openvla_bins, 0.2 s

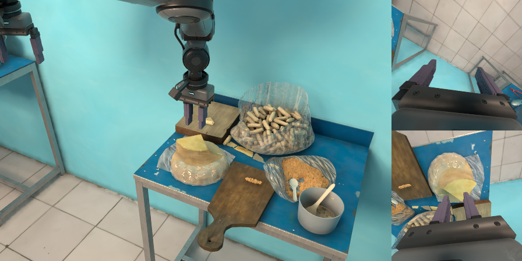R -1 -26 1058, 0 82 57, -89 -27 37, 33. L -492 -206 1017, 0 82 57, -100 -4 7, 94. Base. Camera 1470, 0 -82 -57

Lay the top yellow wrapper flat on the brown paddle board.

127 147 143 128 129 129 90 128 128 128 128 128 128 255 128 128 128
